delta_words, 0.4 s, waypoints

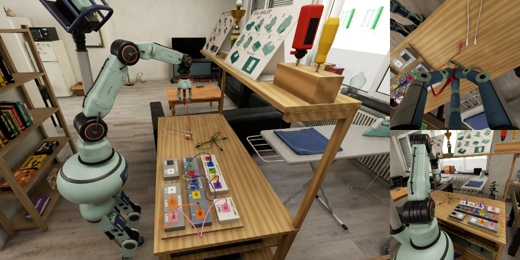R -66 433 1128, -2 100 4, 83 -1 56, 6, tips 0 -13 145, 7 4 143, -10 7 145. Base. Camera 1580, 0 50 87, 100 0 0

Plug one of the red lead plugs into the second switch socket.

R right 29 down 36 near 64 tipnear 3 ccw 1 close 6t499512493i499500500m512485490 B500500500
